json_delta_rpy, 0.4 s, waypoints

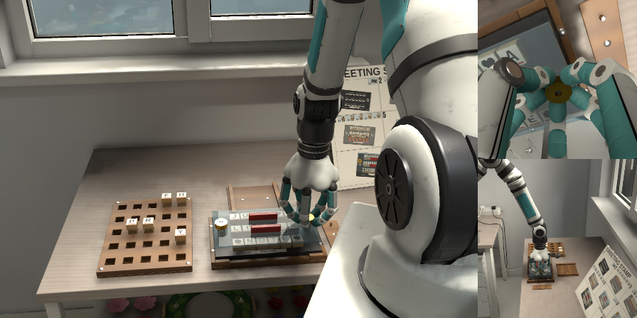R 282 -390 794, 0 0 -100, -68 74 0, 20, tips 0 -17 146, 17 -6 146, 11 15 146, -11 15 145, -17 -5 145. Base. Camera 100 367 1350, 35 -80 -48, -92 -40 -1

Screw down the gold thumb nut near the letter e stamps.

{"arm": {"position": {"x": 0.0, "y": 0.2, "z": 0.3}, "rotation": {"roll": 0.0, "pitch": 0.0, "yaw": 6.5}, "grip": 0.14, "thumb": {"thumb_x": 0.0, "thumb_y": -1.0, "thumb_z": 0.1}, "index": {"index_x": 0.7, "index_y": -0.8, "index_z": 0.2}, "middle": {"middle_x": 0.9, "middle_y": 0.3, "middle_z": 0.1}, "ring": {"ring_x": -0.1, "ring_y": 1.1, "ring_z": 0.1}, "little": {"little_x": -1.1, "little_y": -0.1, "little_z": 0.1}}, "base": {"forward": 0.1, "left": 0.0, "turn_left": 0.0}}
